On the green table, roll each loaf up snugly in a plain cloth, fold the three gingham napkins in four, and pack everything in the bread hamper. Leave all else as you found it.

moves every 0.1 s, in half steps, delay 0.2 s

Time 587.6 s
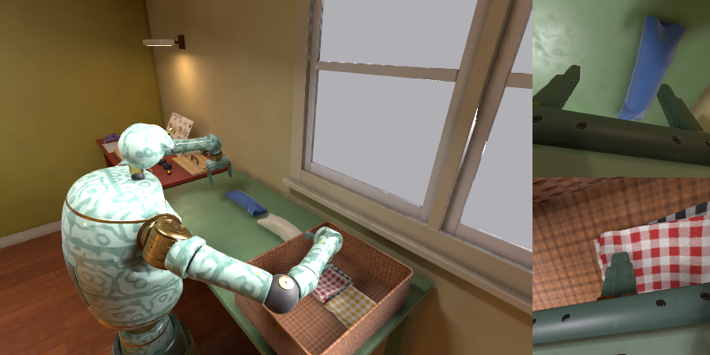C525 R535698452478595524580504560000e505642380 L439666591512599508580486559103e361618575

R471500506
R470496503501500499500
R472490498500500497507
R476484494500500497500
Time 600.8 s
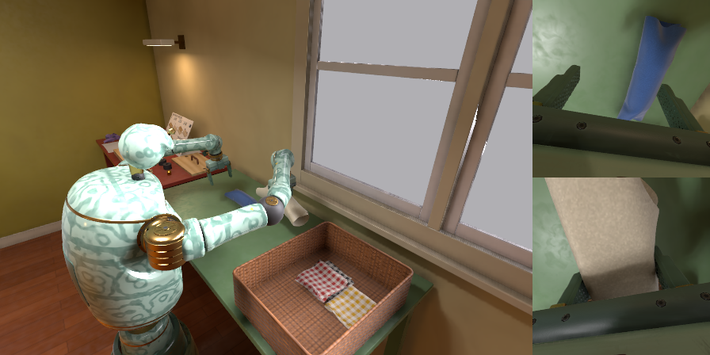C525 R514656517501599517586491551071e500619440 L439666591512599508580486559103e361618575

R507476439499528501500
R507484442499532501500
R509490443500534500500e519494447
R509492443500536500500
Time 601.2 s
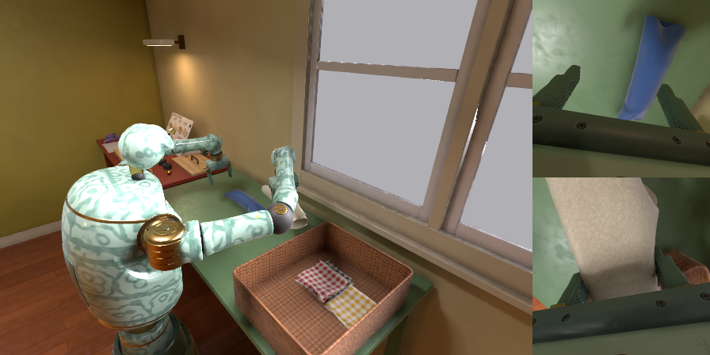C525 R516649504503599517594491532071e506618428 L439666591512599508580486559103e361618575

R509492443500536500500
R509494443499536501500
R510494444499536501500
R512494446499536499500e508490453
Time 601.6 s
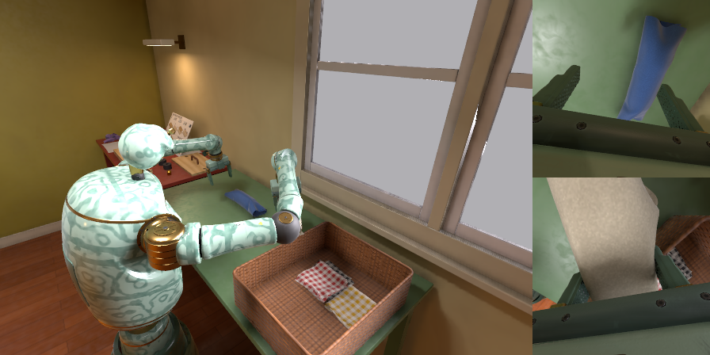C525 R518648492508598515599491506071e509618417 L440666591512599508580486559103e361618575

R510494447499536499500e505488453
R510494447500536500500e504494455
R510494447500536500500e502494456
R510496447500534500500e501490457
